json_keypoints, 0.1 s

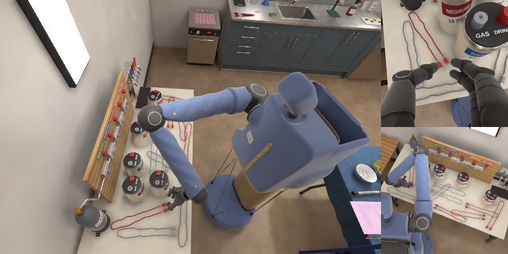R 610 28 194, 44 -20 -88, -54 -84 -8, 27, tips 0 -26 177, 15 24 178, -15 24 178. Base. Camera 657 349 1460, -21 -53 -82, -95 29 6
{"arm": {"points": [557.0, 52.7, 299.2, 622.3, 47.8, 196.0, 597.0, 8.8, 192.4], "thumb": [0.0, -25.5, 176.6], "index": [15.2, 23.6, 178.3], "middle": [-15.2, 23.5, 178.3]}, "base": [0.0, 0.0, 0.000]}

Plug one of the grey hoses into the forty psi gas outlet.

{"arm": {"points": [542.9, 3.0, 329.3, 604.3, -4.8, 223.8, 573.6, -39.8, 219.0], "thumb": [0.0, -25.2, 177.0], "index": [15.2, 23.8, 178.4], "middle": [-15.2, 23.8, 178.4]}, "base": [0.0, 0.2, 0.000]}
